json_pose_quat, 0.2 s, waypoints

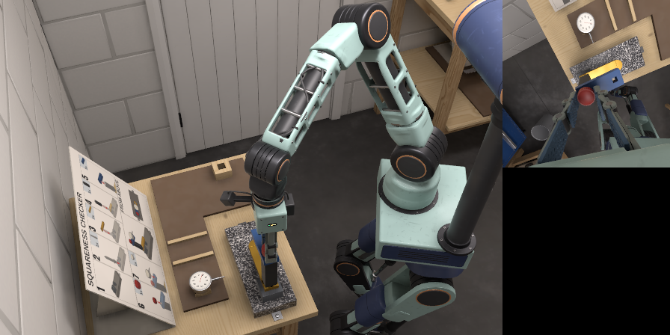R 349 273 224, 0 0 -100, 30 -95 0, 32. Base. Camera 242 964 1295, 13 -64 -75, -99 -16 -3
{"arm": {"position": [0.349, 0.273, 0.224], "rotation": [0.001, 0.989, 0.151, -0.001], "gripper": 0.032}, "base": [0.000, 0.000, 0.000]}

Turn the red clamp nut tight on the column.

{"arm": {"position": [0.349, 0.272, 0.226], "rotation": [0.006, 0.998, 0.059, 0.005], "gripper": 0.000}}
